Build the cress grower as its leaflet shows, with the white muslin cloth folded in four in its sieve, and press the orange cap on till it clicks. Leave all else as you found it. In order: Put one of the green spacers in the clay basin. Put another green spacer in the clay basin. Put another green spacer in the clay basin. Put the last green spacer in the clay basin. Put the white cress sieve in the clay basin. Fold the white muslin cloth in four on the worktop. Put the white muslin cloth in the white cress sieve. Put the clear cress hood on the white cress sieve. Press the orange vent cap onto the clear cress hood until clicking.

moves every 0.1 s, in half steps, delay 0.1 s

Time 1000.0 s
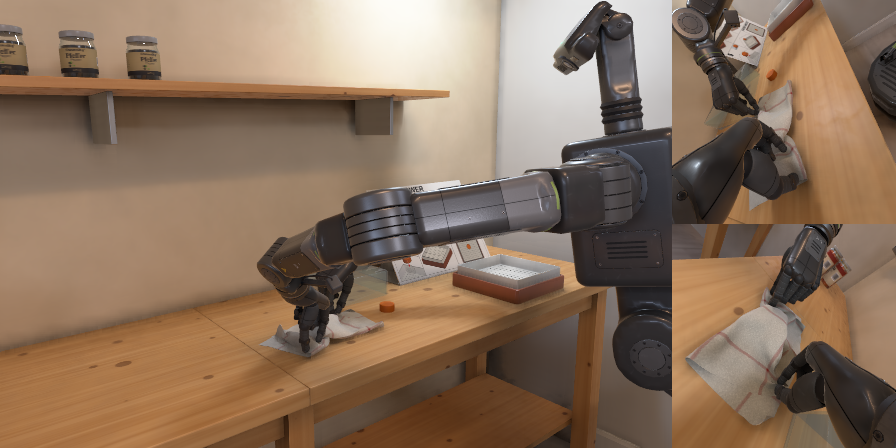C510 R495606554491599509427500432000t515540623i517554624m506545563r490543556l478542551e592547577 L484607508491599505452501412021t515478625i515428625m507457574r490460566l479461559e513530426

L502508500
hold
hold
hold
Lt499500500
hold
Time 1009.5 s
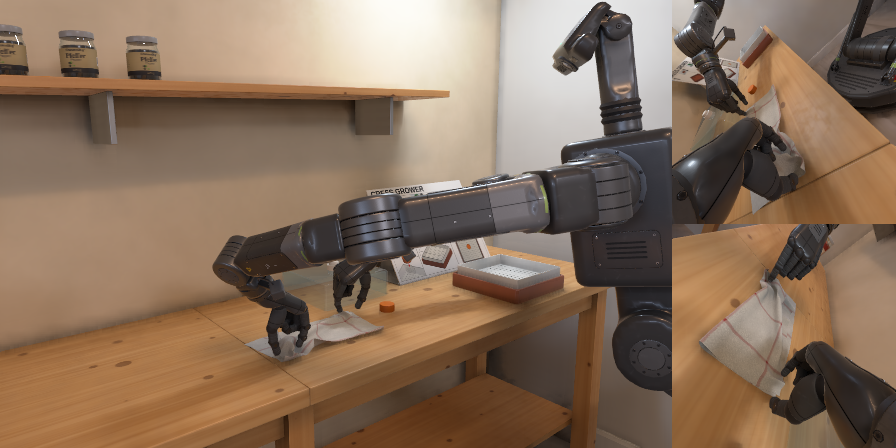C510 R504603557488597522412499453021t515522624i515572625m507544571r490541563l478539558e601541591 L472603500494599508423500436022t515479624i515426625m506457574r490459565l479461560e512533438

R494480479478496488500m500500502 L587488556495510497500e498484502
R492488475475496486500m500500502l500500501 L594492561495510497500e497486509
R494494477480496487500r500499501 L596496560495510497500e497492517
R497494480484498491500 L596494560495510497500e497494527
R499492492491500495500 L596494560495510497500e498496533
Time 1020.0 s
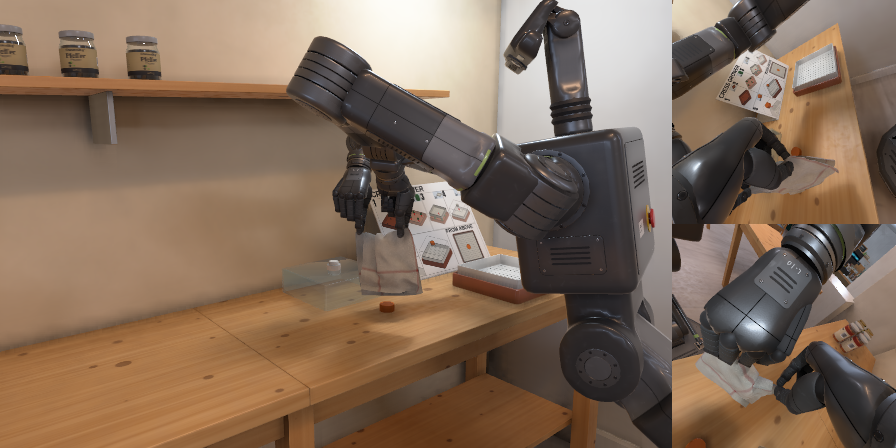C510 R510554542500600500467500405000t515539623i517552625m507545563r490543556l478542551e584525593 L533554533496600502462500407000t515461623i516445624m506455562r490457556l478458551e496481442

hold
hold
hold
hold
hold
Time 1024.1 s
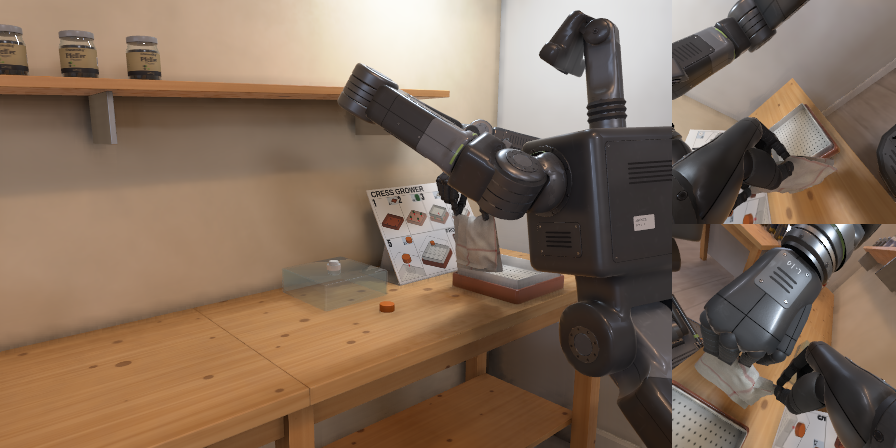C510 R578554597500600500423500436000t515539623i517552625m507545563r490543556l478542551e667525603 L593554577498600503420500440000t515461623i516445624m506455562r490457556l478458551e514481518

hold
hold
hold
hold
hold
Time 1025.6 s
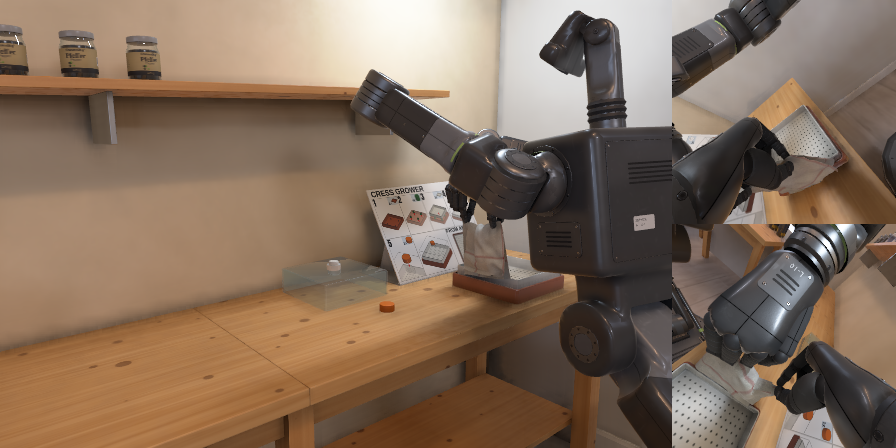C510 R586561604500600500423500436000t515539623i517552625m507545563r490543556l478542551e675529603 L600561585498600503419500441000t515461623i516445624m506455562r490457556l478458551e522483529

R540540529505500493500 L539540527505500493500
R542540530505500493500 L542540530505500493500
R542538530505500493500 L542538530505500493500e522542541
R543538529505500493500 L543538529506500495500e511566543
R543538529505500493500 L542540530508500493500e501582538
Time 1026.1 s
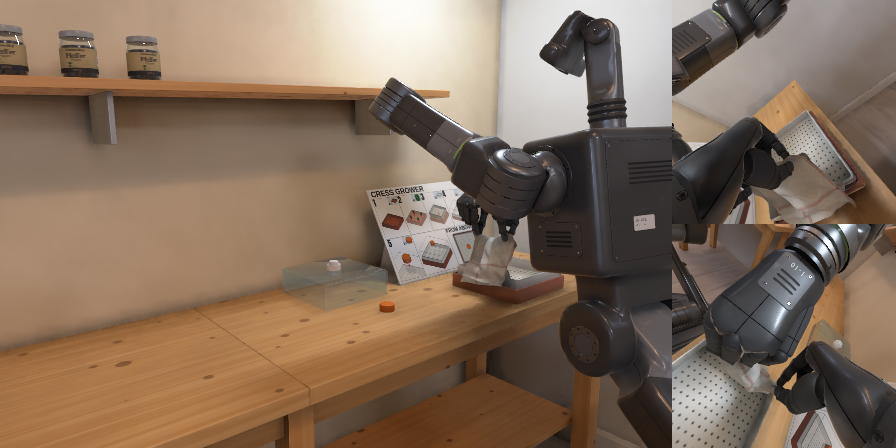C510 R597572612505600504424507436000t515539623i517552625m507545563r490543556l478542551e682533602 L611572593503600506420506441000t515461623i516445624m506455562r490457556l478458551e531488539

R540540529505500493500 L540540529506500492500e509586538
R539540530506500495500 L539540530505500493500e517570533
R538544526505500493500 L536542527506498495500
R536540524505500493500 L535540525506498495500
R534538524505500493500 L532538522505500493500
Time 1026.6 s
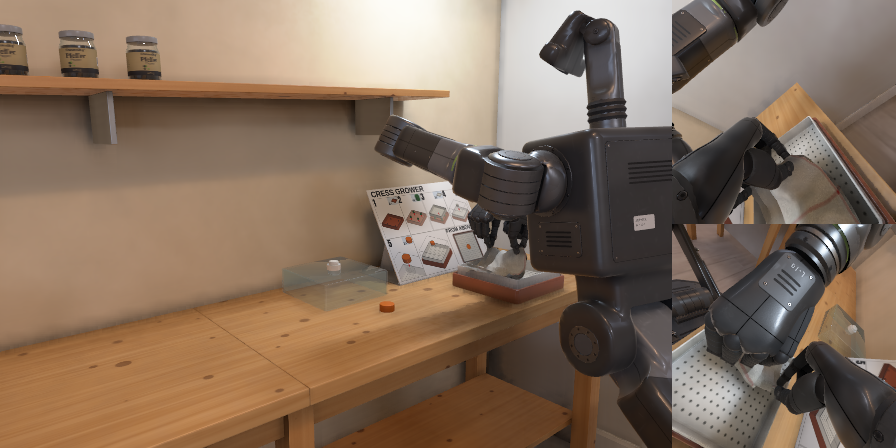C510 R608583620511599508424513436000t515539623i517552625m507545563r490543556l478542551e688536601 L622583601508599510420512441000t515461623i516445624m506455562r490457556l478458551e535507548

R530536522505500496500e511506498 L531536521505500493500
R527534519505500496500 L528534521506500495500
R527532519505500496500 L527532519506500495500
R524528516 L523528514
R519524513 L519524513
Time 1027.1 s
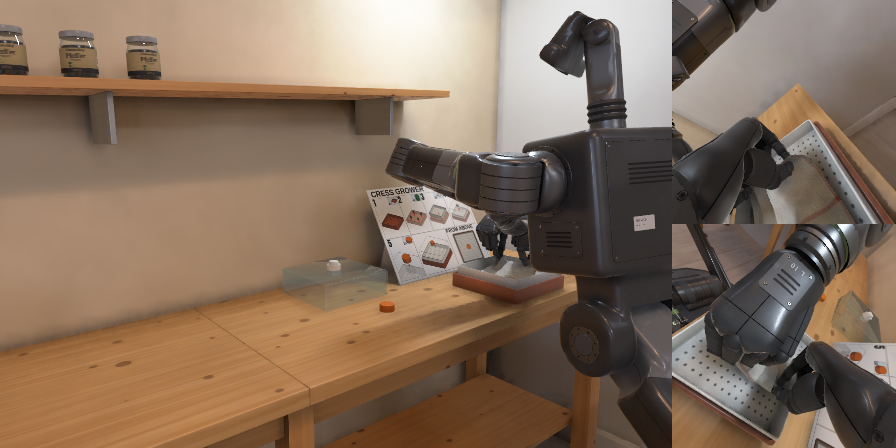C510 R616593626515598511425519437000t515539623i517552625m507545563r490543556l478542551e691538600 L630593607513598514421519441000t515461623i516445624m506455562r490457556l478458551e541519553

R516520510502500499500 L518520511
R516518510 L515518511
R511510506 L510512505
hold
L500496497502500499500
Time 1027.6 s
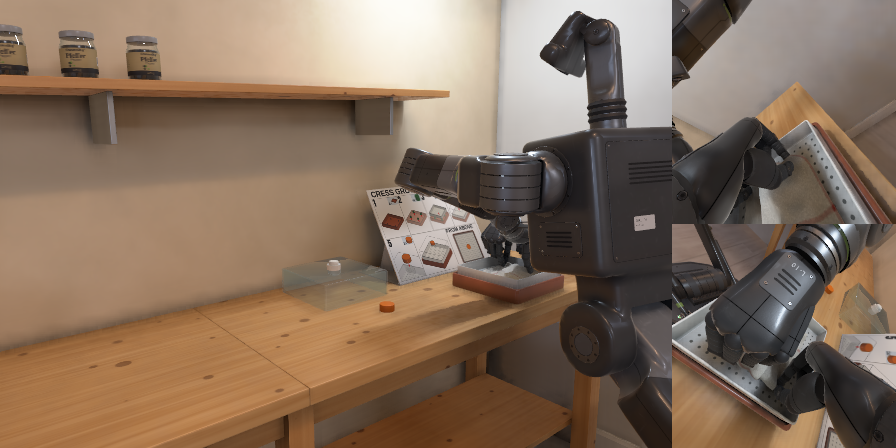C510 R621598629516598512425520437000t515539623i517552625m507545563r490543556l478542551e692540599 L635598610513598515421519442000t515460623i516445624m506455562r490457556l478458551e546524555

hold
hold
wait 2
L497498497
R497496497 L496498495
hold
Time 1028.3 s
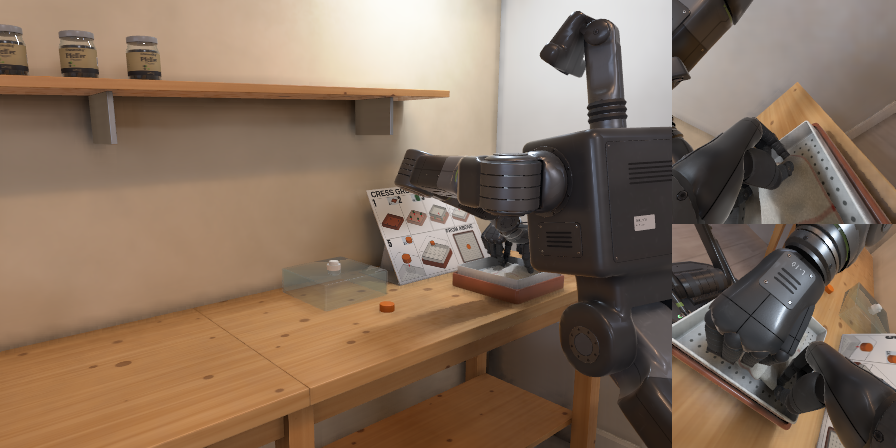C510 R621598630516598512425520437000t515539623i517552625m507545563r490543556l478542551e692540599 L635598610514598515421520442000t515460623i516445624m506455562r490457556l478458551e546524555

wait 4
Rt501506498i501495498m500500501r500500501l500500501 Lt501495498i501505498m500500501r500500501l500500501
Rt501500500i500501500m500501503r500499502l501498504 Lt500501500i500499500m500500504r500501502l501502502
Rt500493501i499509501m500497507r500499505l501498506 Lt500507501i499493501m500501509r500501505l500501504
Rt500491501i498511501m499498510r500498505l501498506 Lt500510501i499491501m500501507r500502505l500502505
Ri499510501 Lr500501504l500501504
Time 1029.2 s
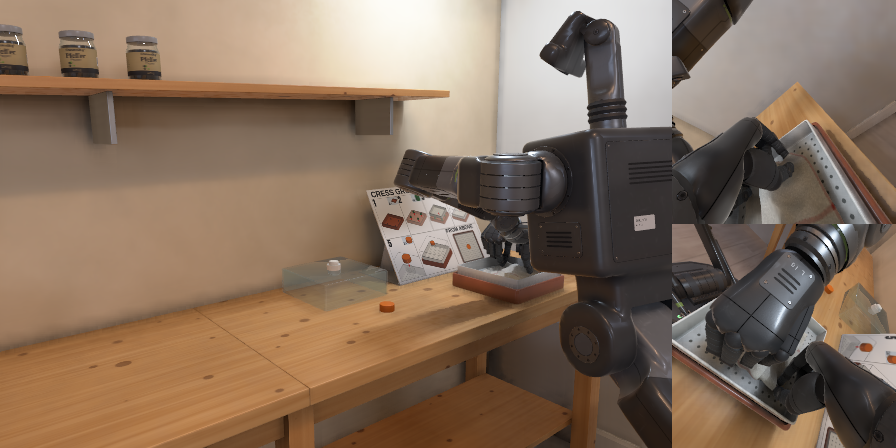C510 R621598629516598512425520437000t515536624i516557625m507544568r490542560l478540555e692540599 L634598610514598515421520442000t515464624i516441625m506456569r490458559l478460554e545524555

Ri499505500r500500502l501499503 Lm500500502l500500502
Rr500500502l500500502 Li499499500m500500502r500500502l501500502
Rr500500502 Lm500500502r500500502
R499488498r500500502l500500501 L500488497m500500502r500500502
R499470498r500500502 L500470497r500500502l500500502
R500450497 L500452497m500500502
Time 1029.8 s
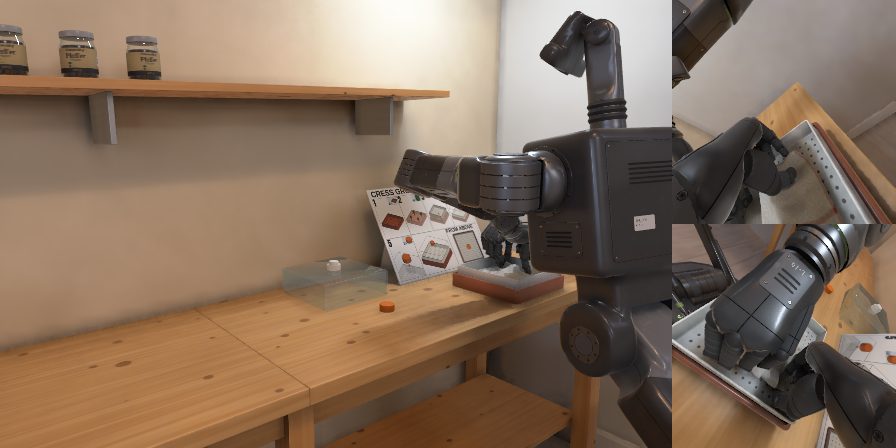C510 R621598629516598512425520437008t515530624i515563625m506544574r490541564l478539559e692540599 L634598610514598515421520442009t515470624i515436625m507456573r490459564l479461558e545524555

R500440497r500499501 L499442496r500501501
R499442496r500499501 L497442497r500501501
R497448497e498474504 L497446497
R499462498 L500462497
L500480497
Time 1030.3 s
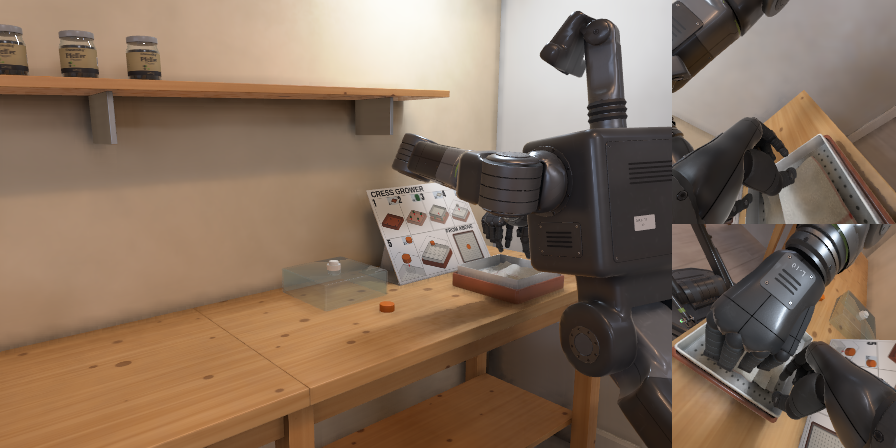C510 R621585629516598512425520437009t515530624i515563625m506544574r490540566l479539560e693535600 L634585610514598515421520442009t515470624i515436625m507456575r490460566l478461560e544514554

hold
hold
hold
R499496496
Lt500504501i500494502m499500504
Lt499517503i502480503m499497521
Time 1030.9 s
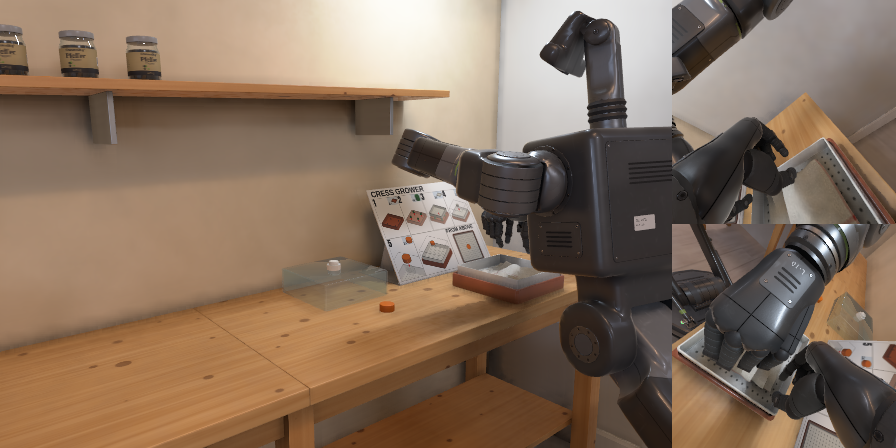C510 R620583629516598512425520437009t515530624i515563625m506544574r490540566l479539560e693533600 L634583610514598515421520442009t515470624i515436625m507456575r490460566l478461560e544513554

Lt500530501i505469501m498475542
Lt500535498i505470498m499451545
Lt500526496i506477496m500443527
Li505488497m502460508
Lm502481500
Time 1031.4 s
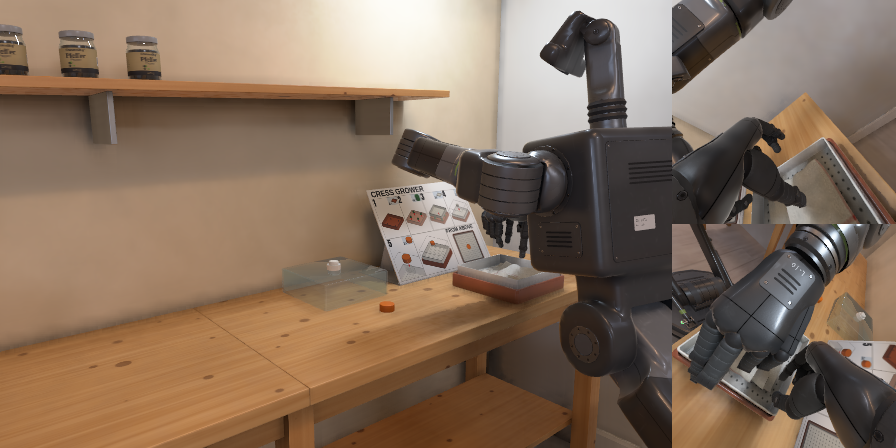C510 R620583629516598512425520437009t515530624i515563625m506544574r490540566l479539560e693533600 L634583610514598515421520442086t515507625i521400626m505413626r490460566l478461560e544513554

hold
hold
hold
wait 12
R508496503497510503500 Lt500490501i500508501m500504499
R518494511497520505500 Lt500485501i500514501m500510499
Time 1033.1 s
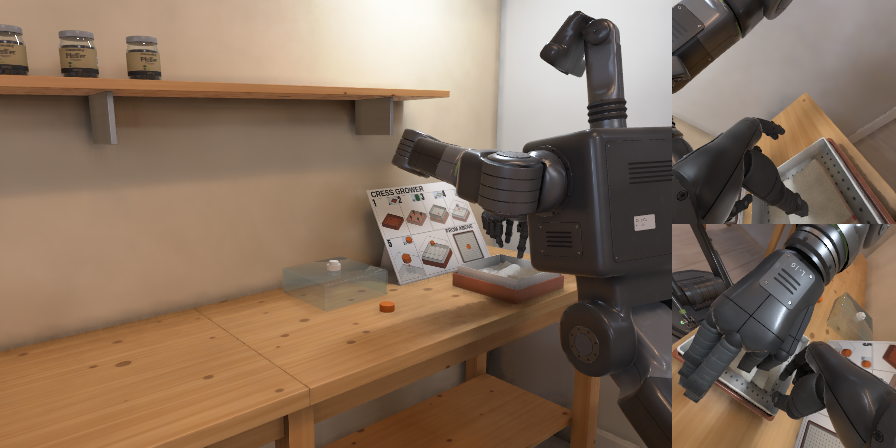C510 R621582629516598512425520437009t515530624i515563625m506544574r490540566l479539560e693533600 L634583610514598515421520442096t515512623i524395624m507394626r490460566l478461560e544513554

R527494516495530507500 Lt500484501i500515501m500512500
R531492518495534510500 Lt500493500i500511500m500513500
R533492517495534510500 Lt500495500i500505500m500506500
R531492518495534510500 L495498497500498500500i500502500m500505500
R531492518494534508500 L466496495498492501500t500495500i500501500m500501500
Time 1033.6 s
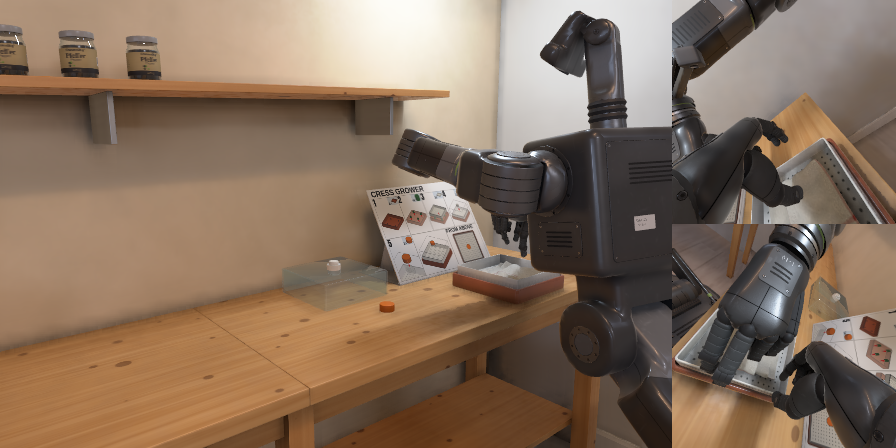C510 R628581634511599504409511459009t515530624i515563625m506544574r490540566l479539560e702535597 L634583610514598515421520442069t515495624i524413625m506410625r490460566l478461560e544513554

R533494519494536508500 L434494494497482500500t500499500m500503500
R531492518495536510500 L404492493496474501500
R531492518495534510500e540494482 L392494490494470500500m500502500
R533494517494534508500 L386494490494470500500
R534492518495536507500 L386494490494470500500e431492451
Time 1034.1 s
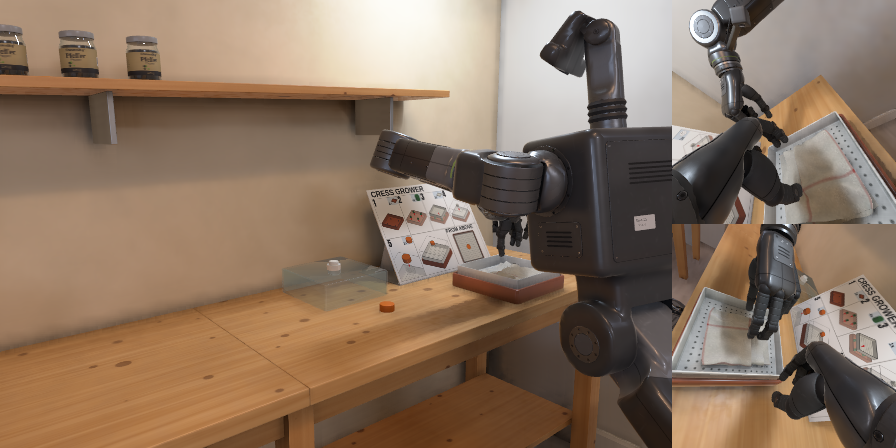C510 R636580639503600496401502489009t515530624i515563625m506544574r490540566l479539560e712535593 L614582609511598514434518427065t515493624i524413625m506413625r490460566l478461560e531513547

R533494517495534510500 L387494492493470501500
R534492518495534510500 L387492492494470502500
R534494518495534510500 L386494490494470502500
R533492517497536508500 L384494491493468501500e452490447
R533492517495536510500 L384494491493468501500e457486447
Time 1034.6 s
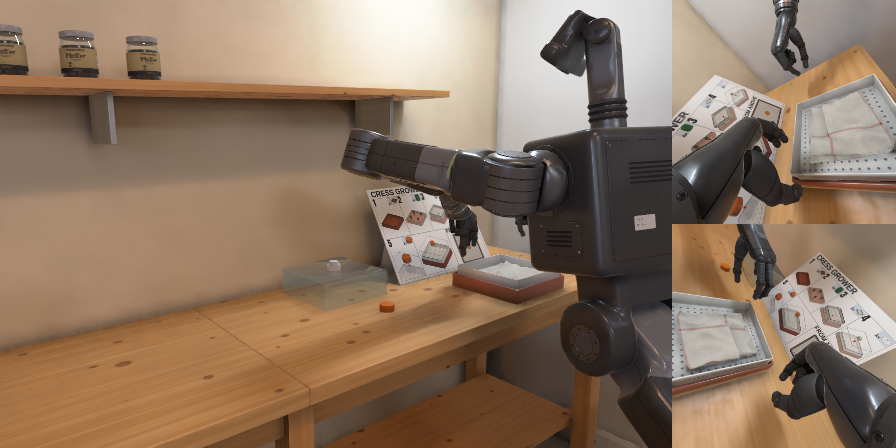C510 R644579644493599492402495520009t515530624i515563625m506544574r490540566l479539560e721534587 L585581608507599512456513411065t515493624i524414625m506413625r490460566l478461560e514512534

R533492517494534508500 L386492490496470501500e459490446
R527494513495528507500 L386494490496470501500e464494449
R520494511497522505500 L383494493493468501500e468494451
R510494505500512503500 L386492493493470501500e475494456
L384492491494470502500e478492456
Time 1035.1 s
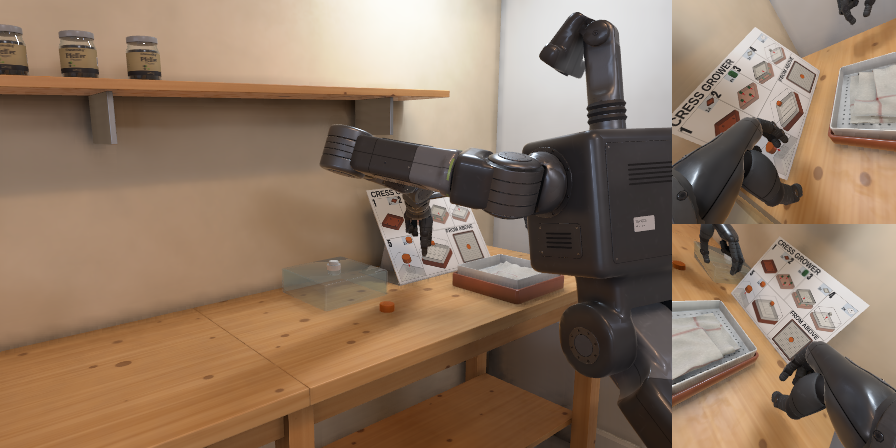C510 R651578648484598491411490544009t515530624i515563625m506544574r490540566l479539560e728533582 L555579606504600507482508402065t515493624i524414625m506413625r490460566l478461560e503509520

L386494490496470501500
R500498497500500500500 L387494492496468501500
L384494491493468501500
L386492493493470501500e489496472
L386492493496470501500e493494480
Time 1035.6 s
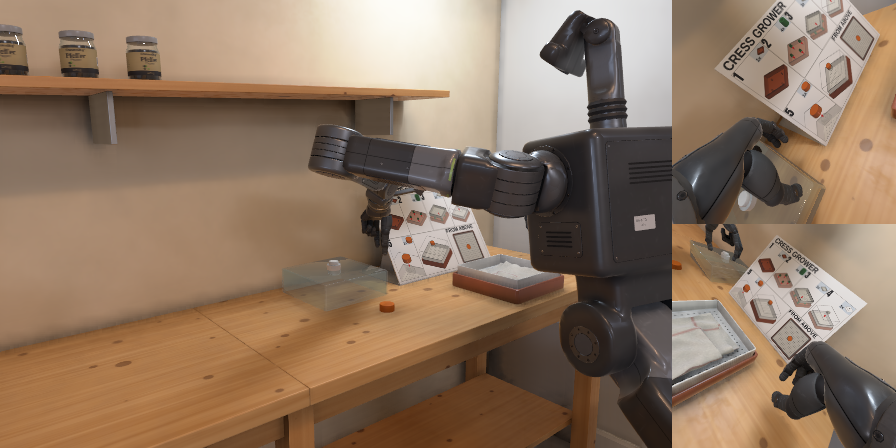C510 R651578648484598491411490545009t515530624i515563625m506544574r490540566l479539560e729533582 L526578605502600503510503400065t515493624i524414625m506413625r490460566l478461560e498509509

L387494492496470501500
L387494492494470502500
L396496492494472502500
L428508493496480501500
L459522496498488501500
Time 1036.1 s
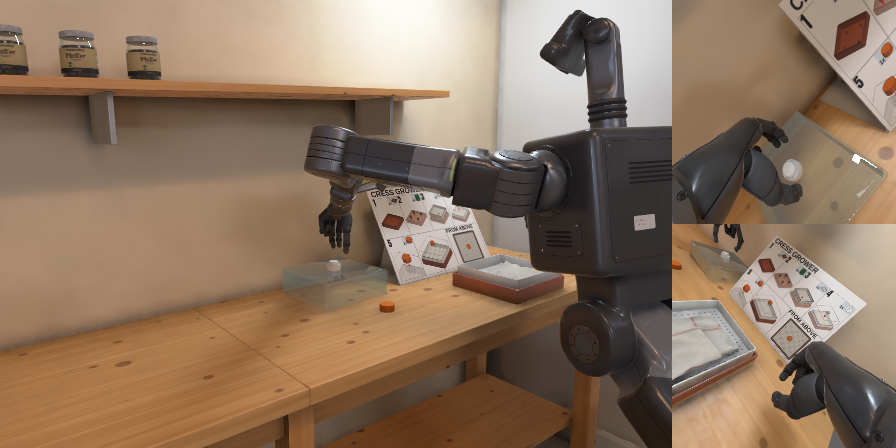C510 R651578647484598491411490545009t515530624i515563625m506544574r490540566l479539560e729533582 L498578603501600498534498406065t515493624i524414625m506413625r490460566l478461560e496509505

L485518497
hold
hold
hold
hold
L500518500t500496500i500503500m500503500e502504509
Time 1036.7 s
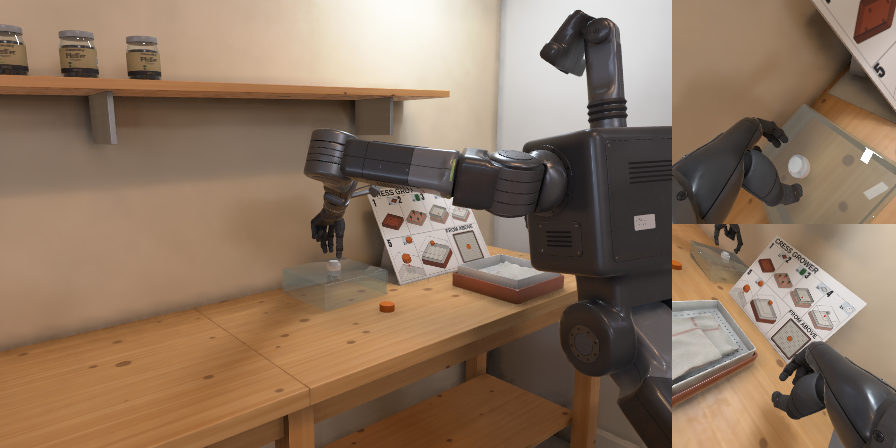C510 R651578647484598491411490545009t515530624i515563625m506544574r490540566l479539560e729533582 L495581603500600498537498407065t515493624i524414625m506413625r490460566l478461560e496511505

L500536500t500494500i500505500m500505500e503510513
L502546499i500505500m500505500e502518511
L502538499t500495500i500505500m500505500e502516511
L502526499t500496500i500505500m500505500
Lt500496500i500505500m500505500
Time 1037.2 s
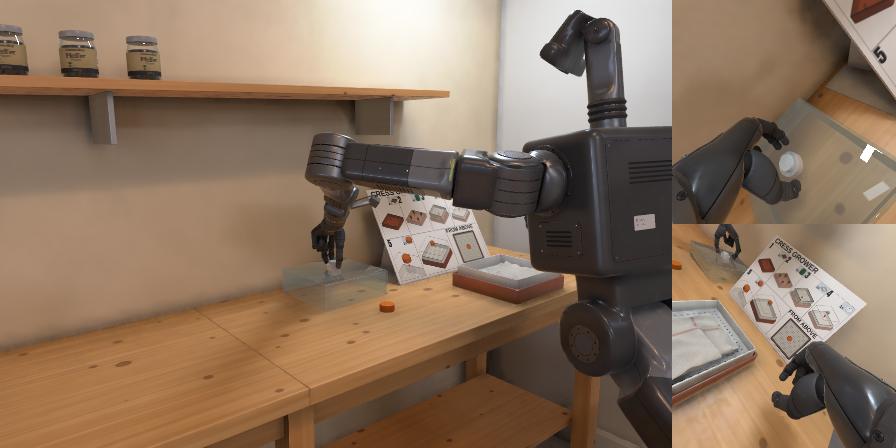C510 R651578647484598491411490545009t515530624i515563625m506544574r490540566l479539560e729533582 L495589603500600498537498407053t515487624i524419625m506418625r490460566l478461560e496514507

Lt500496500i500505500m500505500
Lt500496500i500505500m500505500
Lt500496500i500505500m500505500
Lt500497500i500505500m500505500
Lt500501500i500505500m500505500
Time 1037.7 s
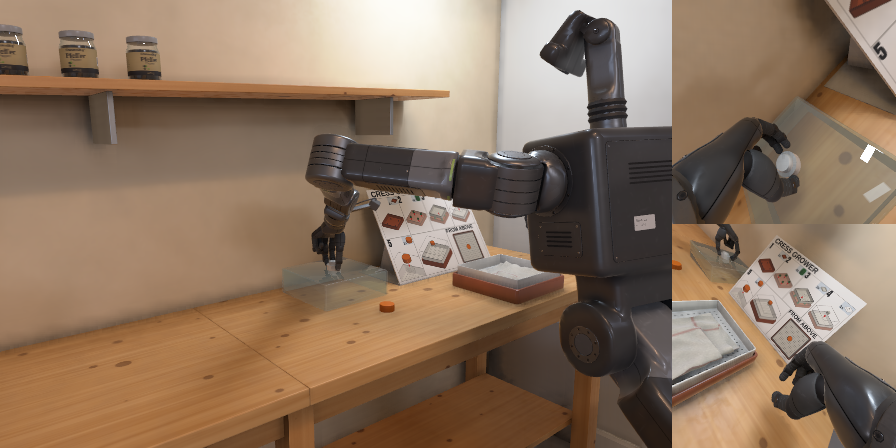C510 R651578647484598491411490545009t515530624i515563625m506544574r490540566l479539560e729533582 L495590604500600498537498407041t515481624i524425625m506426625r490460566l478461560e496514507

Li500505500m500505500
Li500506500m500505500
Li500506500m500505500
Li500506500m500499500
Li500506500
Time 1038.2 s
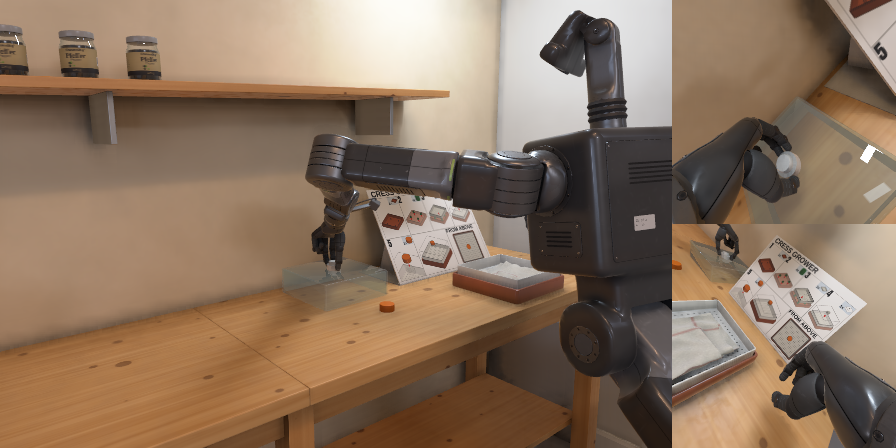C510 R651578648484598491411490545009t515530624i515563625m506544574r490540566l479539560e729533582 L495590604500600499537499407035t515482624i524432626m506432626r490460566l478461560e496514507

Lt500499500i500502499m500501499
L503488492t501490499i499505498m500506498r500500499l501500499
L510464484t501482497i498509497m500510497r500500497l501500497
L522446468t501481496m500510497
L542442445t501480495i498510497m499510496r500500497l501500497
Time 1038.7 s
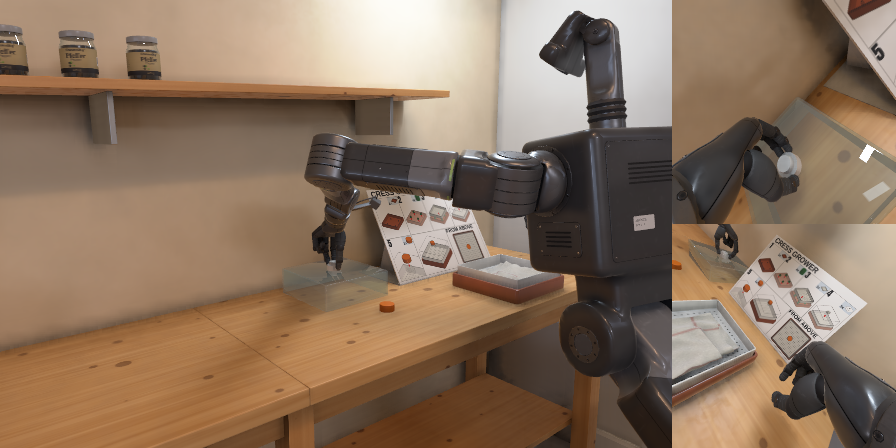C510 R651578648484598491411490545009t515530624i515563625m506544574r490540566l479539560e729533582 L495588602500600498537498407032t515481624i524435625m506433625r490460565l479461559e496513506

L556452428t501479495m499511496r500500497l501500498e486480438
L561456421l501500498e489480438
L561460424r500500497l500500498e492484441
L563462422e491494444
L569462433499500498500r500499497l500500498e498494457
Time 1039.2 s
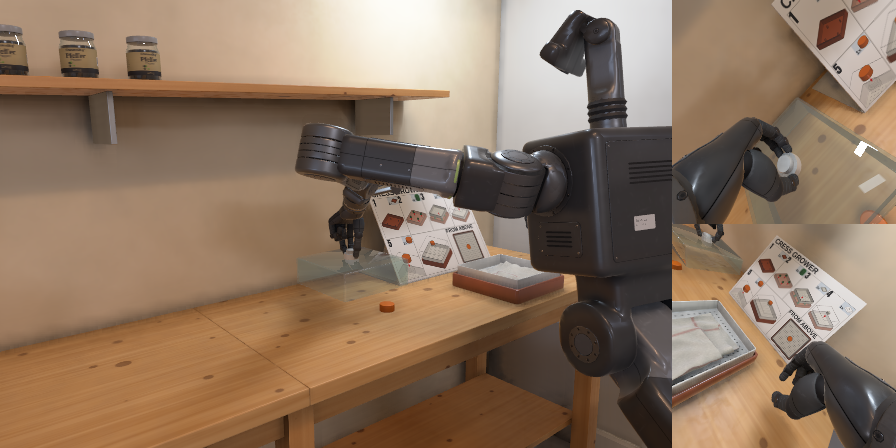C510 R651578647484598491411490545009t515530624i515563625m506544574r490540566l479539560e729533582 L508576585500600499537499407031t515480624i523435625m506433625r490460560l479461555e492508490

L581468446e501488483
L593474470r500499498l500499498e506482519
L601482498e513474558
L602488520e521470585
L598492531r499499499l500499499e529472599
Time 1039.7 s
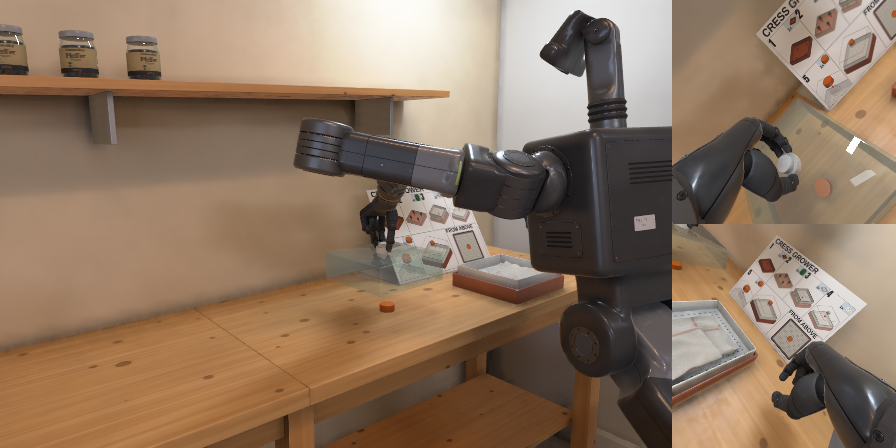C510 R651578647484598491411490545009t515530624i515563625m506544574r490540566l479539560e728533582 L529570574500600499538499407030t515480624i523435625m506433625r490459557l479460552e493505489

L598496534e538472602
L598496537
L596496538r500498499l500499499
L596494538
L595496537e564486593
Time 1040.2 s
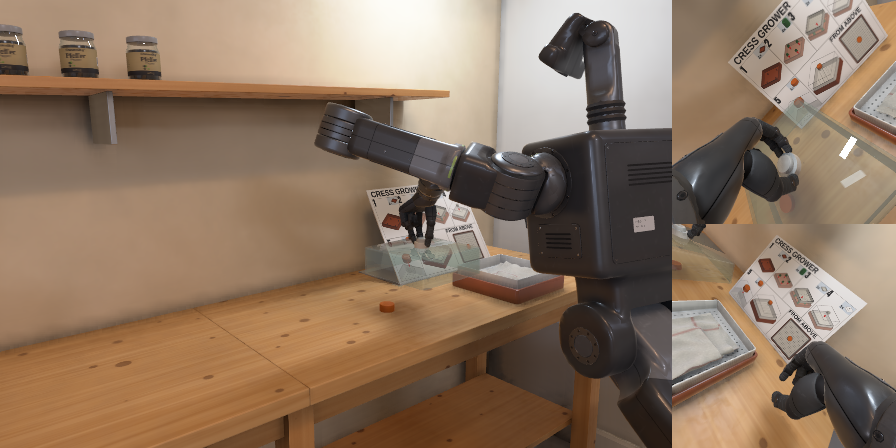C510 R651578648484598491411490545009t515530624i515563625m506544574r490540566l479539560e729534582 L554570584500600498538498407030t515480624i523435625m506433625r490458556l478458551e503499514

L597496536e569488586
L595494537e575490581
L594498535e575500575
L595496537e578504570
L595496537e585504564
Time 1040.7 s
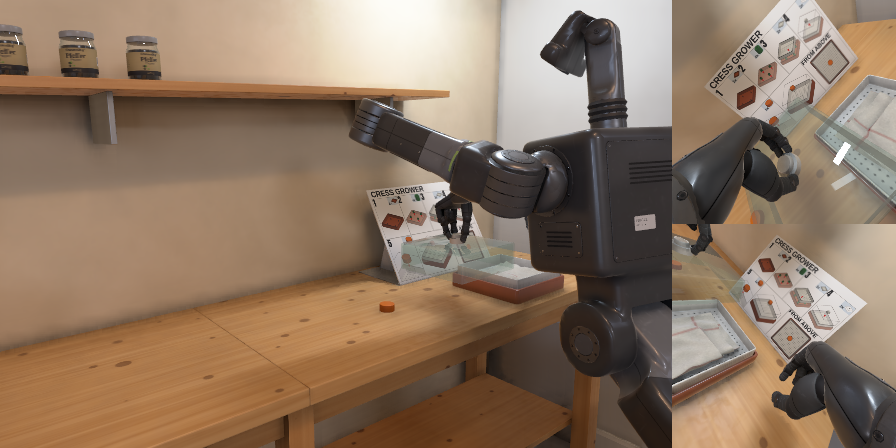C510 R651578648484598491411490545009t515530624i515563625m506544574r490540566l479539560e729533582 L579569593500600498537498407030t515480624i523435625m506433625r490457556l478458551e521497536

L595494537e591504559
L594494535e588504551
L595496537e589516548
L595494537e582542546
L580502532e566564540
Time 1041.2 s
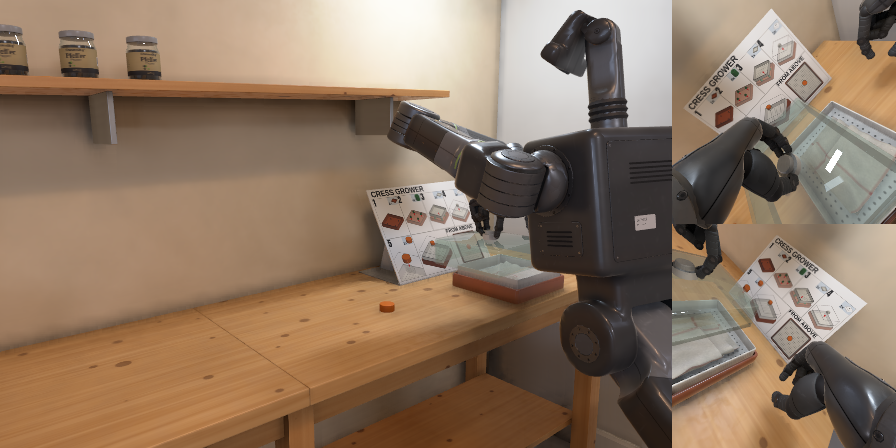C510 R651578647484598491411490545009t515530624i515563625m506544574r490540566l479539560e729533582 L604569603500600498538498407030t515480624i523435625m506433625r490457556l478458551e543498550

L554512520t500480495e546564529
L528516508e524548516
L510506502
L502498499
hold
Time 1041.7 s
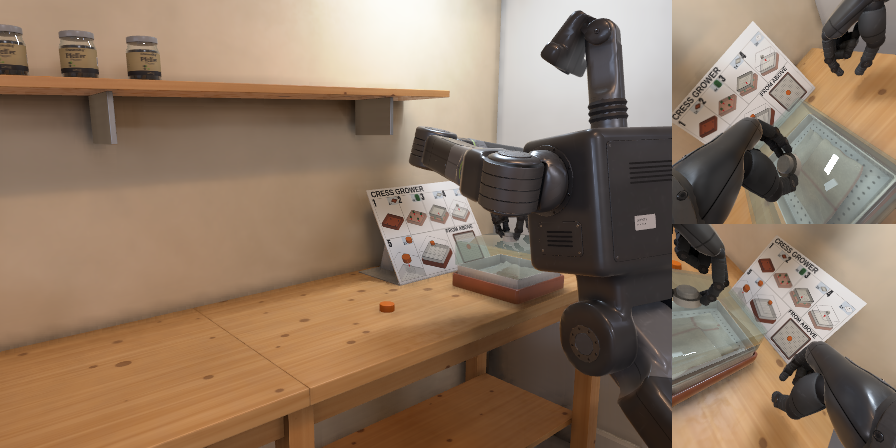C510 R651578648484598491411490545009t515530624i515563625m506544574r490540566l479539560e729533582 L617572608500600498538498407030t514480624i523435625m506433625r490457556l478458551e553511556

hold
L500502503500498500500
L500506506500498503500e510520505
L498514504e508532506
L499520498e501534504
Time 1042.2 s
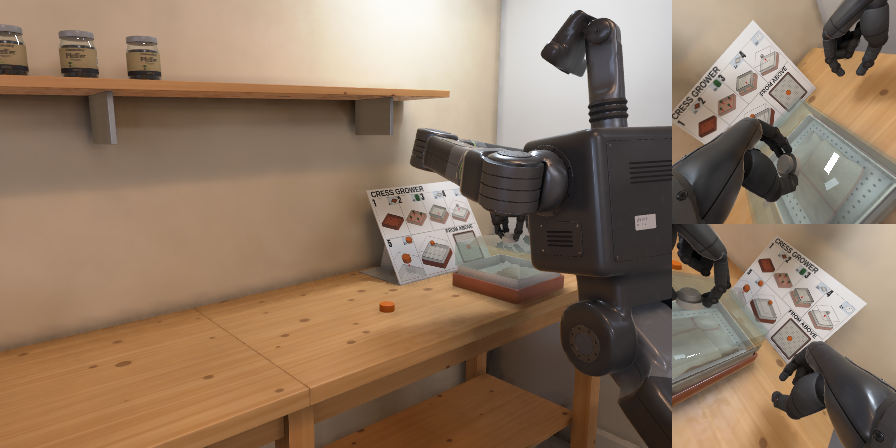C510 R651578648484598491411490545009t515530624i515563625m506544574r490540566l479539560e729533582 L617573609500600498538498408030t514480624i523435625m506433625r490457556l478458551e554512556

L499522498e500532503
L500520497e501530502
L499510498
L499504496
hold
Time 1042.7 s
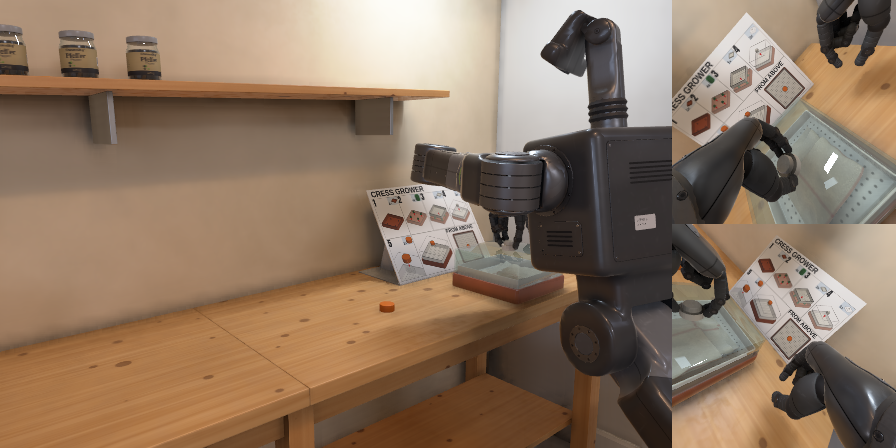C510 R651578648484598491411490545009t515530624i515563625m506544574r490540566l479539560e729533582 L617579609499600498538498408030t514480624i523435625m506433625r490457556l478458551e554520557

hold
L497502497t501485497i499507498m500509497e501512502
Lt500495499i500502499m500503499e501520502
R499496498 Lt500501500i500499500m500499500
L500500497t500501500i500499500m500498500e500518500
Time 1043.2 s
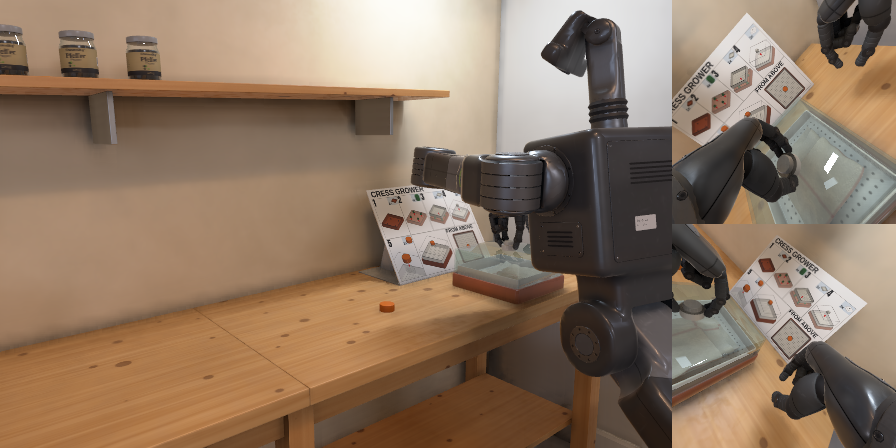C510 R651578647484598491411490545009t515530624i515563625m506544574r490540566l479539560e728533582 L617579609499600498538498408032t514481624i524435625m506433625r490457556l478458551e553521557

L500498497t500501500i500498500m500498500e503522500
L499490498t500502500i500498500m500498500e500518500
L499464498t500505500i500492500m500493500r500501501l500501501
L497436497t501510500i500486500m500487500r500501502l501503503
L491410492t501512500i500483500m500484500r500502506l500501504
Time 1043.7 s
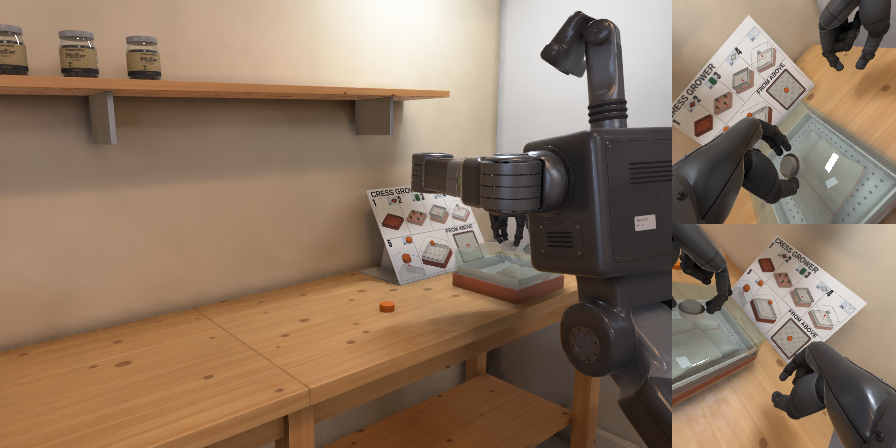C510 R651578648484598491411490545009t515530624i515563625m506544574r490540566l479539560e728533582 L617575610499600498538498408042t514485624i524429625m506427625r490457556l478458551e553524557

L477410486500504500500t501508500r500501504l501502504
L448448473500510500500t500503500r500501507l501501505
L424500460500514500500i500498500m501498500r500501505
L406530452500516500500t500499500r500501504l500500504
L404536450500516500500l500500502
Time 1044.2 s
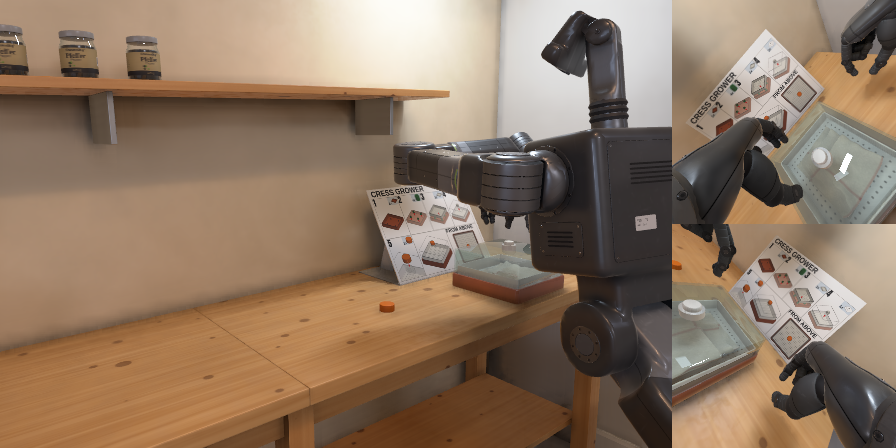C510 R651578648484598491411490545009t515530624i515563625m506544574r490540566l479539560e728533582 L606564604499600498532499405066t515494624i524414625m506413625r490460565l479461558e542518553

L407536451500516500500r500500501
L409538452500516500500
L409536452500516500500
L406536452500516500500e413518411
L406538452499516498500e419514403
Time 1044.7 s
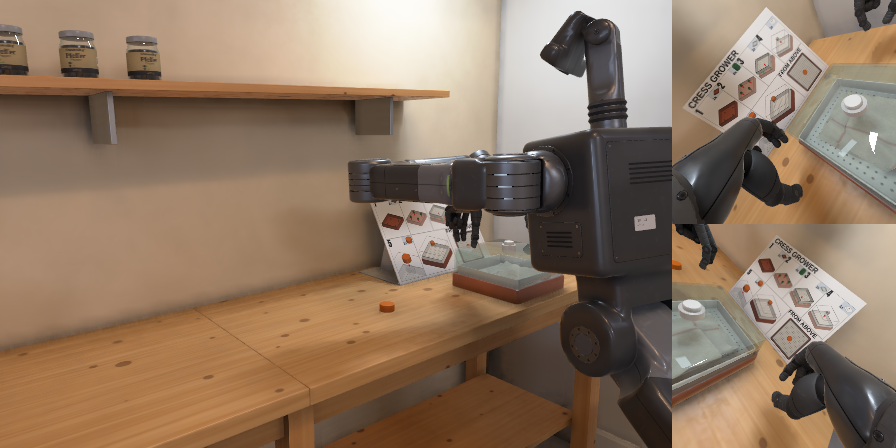C510 R651578648484598491411490545009t515530624i515563625m506544574r490540566l479539560e729533582 L581574592499600499518499402065t515493624i524414625m507413625r490460566l479461559e516526537

L406536452500516497500e426514395
L406538452502516499500e434516390
L406536452500516500500
L407536453500516500500
L409536452500516500500
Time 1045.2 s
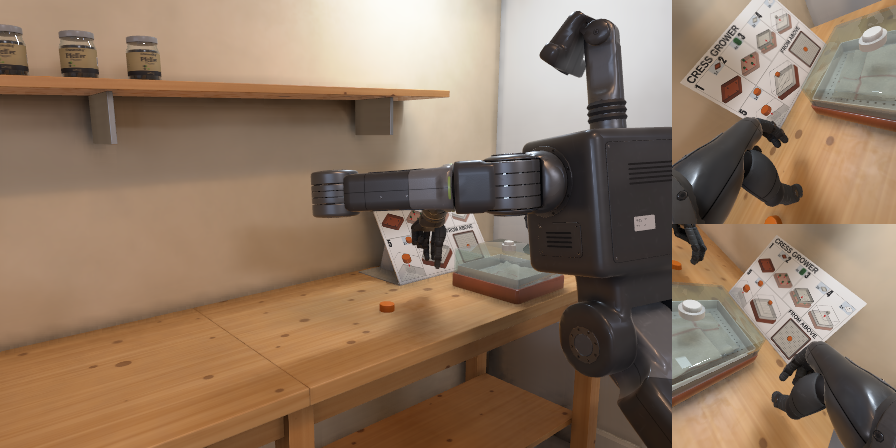C510 R651578648484598491411490545009t515530624i515563625m506544574r490540566l479539560e729533582 L557584581500600499503499400065t515493624i524414625m507413625r490460566l479461559e497529510

L406538452500516500500
L407536453502514499500
L410536454502514499500e489490398
L419534459500514500500e495488417
L441534471500510500500e499496450
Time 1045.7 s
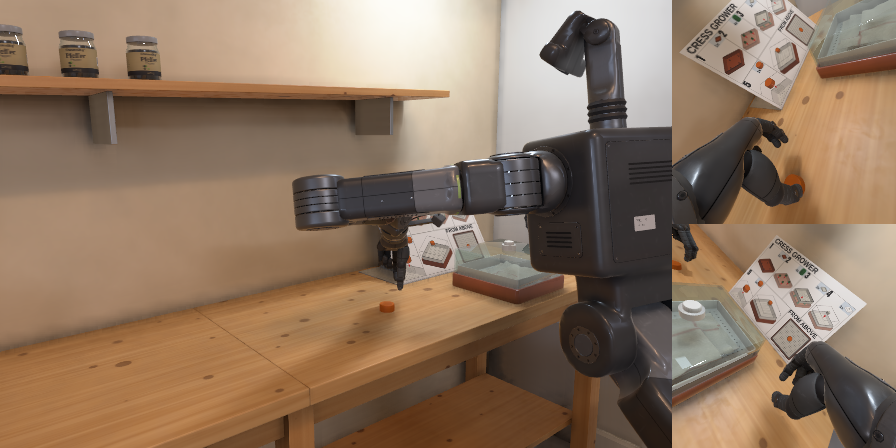C510 R651578648484598491411490545009t515530624i515563625m506544574r490540566l479539560e728533582 L534593569500600500490500401065t515493624i524414625m507413625r490460566l479461559e490530481

L471536485e500504479
L492524494500502500500
L497508497
hold
hold
hold
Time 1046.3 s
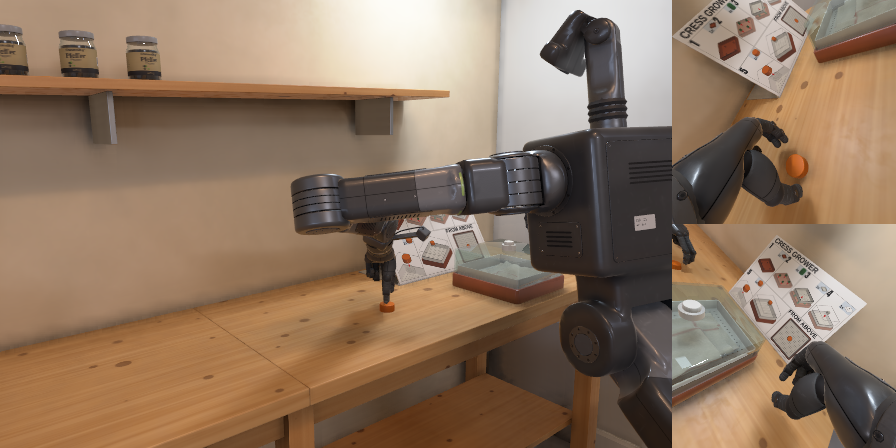C510 R651578648484598491411490545009t515530624i515563625m506544574r490540566l479539560e728533582 L528599567500600500486500401065t515493624i524414625m507413625r490460566l479461559e490530475

hold
hold
L501498502
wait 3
L500512497t500494500i500506500m500505500
L500528497
